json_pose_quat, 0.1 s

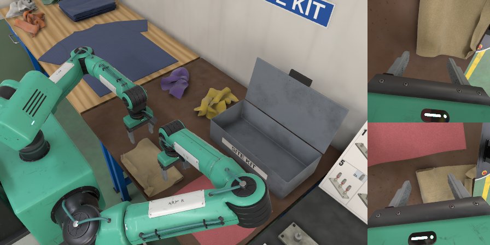R 429 -123 63, -2 -1 -100, -100 2 2, 78. L 433 108 65, 1 -1 -100, -100 1 -1, 80. Base. Camera 49 -682 1012, 43 56 -71, 78 -62 -2
{"right": {"position": [0.429, -0.123, 0.063], "rotation": [0.008, 0.700, -0.714, -0.004], "gripper": 0.078}, "left": {"position": [0.433, 0.108, 0.065], "rotation": [0.000, -0.703, 0.711, -0.005], "gripper": 0.080}, "base": [0.000, 0.000, 0.000]}

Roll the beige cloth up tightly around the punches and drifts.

{"right": {"position": [0.429, -0.123, 0.062], "rotation": [0.007, 0.700, -0.714, -0.002]}, "left": {"position": [0.433, 0.108, 0.063], "rotation": [0.002, -0.704, 0.711, -0.006]}}
